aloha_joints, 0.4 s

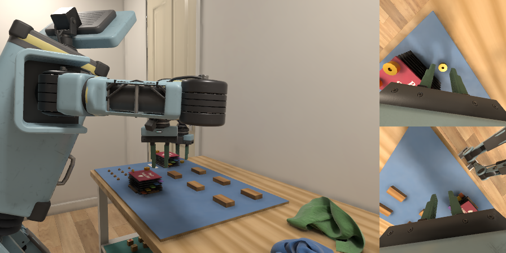R joints 110 50 -88 137 87 -91 28, 340 -181 142, 0 0 -100, -86 51 0, 28. L joints 108 18 -101 39 95 -77 -119, 671 249 42, 0 2 -100, 64 -77 -2, 36. Torso joints 428. Base. Camera -22 -947 358, 52 85 -11, 85 -53 1
[1.878, 0.306, -1.766, 0.675, 1.658, -1.347, -2.078, 0.33, 1.923, 0.867, -1.534, 2.389, 1.525, -1.593, 0.489, 0.25, 0.428, 0.000, 0.000, 0.000]

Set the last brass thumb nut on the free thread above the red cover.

[1.850, 0.284, -1.760, 0.626, 1.652, -1.330, -2.093, 0.26, 1.923, 0.867, -1.534, 2.389, 1.525, -1.593, 0.489, 0.25, 0.428, 0.000, 0.000, 0.000]
